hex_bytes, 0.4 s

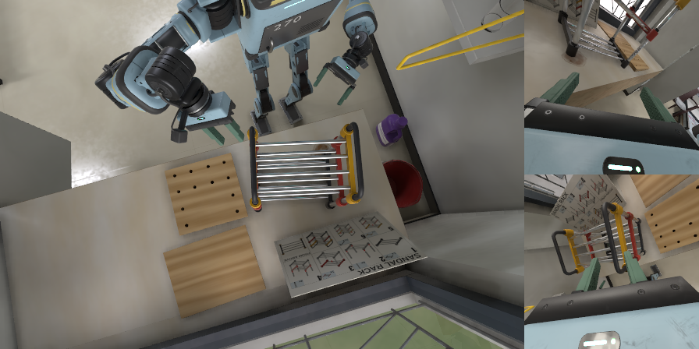R -80 687 201, 42 84 -33, -90 44 -3, 44. L 245 1077 489, -56 24 -80, -81 -37 45, 110. Base. Camera 1190, -1 99 16, 100 1 0

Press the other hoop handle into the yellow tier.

done
